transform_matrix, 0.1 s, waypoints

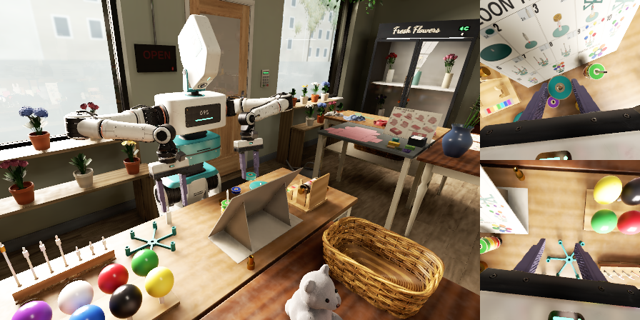R 433 -331 218, 15 -2 -99, -10 -100 0, 68. L 410 71 209, 21 -5 -98, -25 -97 0, 55. Base. Camera 1174 -702 733, -68 63 -38, 67 74 3
right matrix: 0.984 -0.096 0.153 0.433 -0.095 -0.995 -0.016 -0.331 0.154 0.002 -0.988 0.218; gripper: 0.068
left matrix: 0.946 -0.247 0.210 0.410 -0.241 -0.969 -0.053 0.071 0.216 -0.001 -0.976 0.209; gripper: 0.055
base: 0.000 0.000 0.000

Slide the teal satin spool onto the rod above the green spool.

right matrix: 0.984 -0.092 0.155 0.433 -0.091 -0.996 -0.013 -0.330 0.155 -0.001 -0.988 0.218
left matrix: 0.913 -0.355 0.200 0.399 -0.345 -0.935 -0.085 -0.026 0.217 0.009 -0.976 0.196; gripper: 0.047
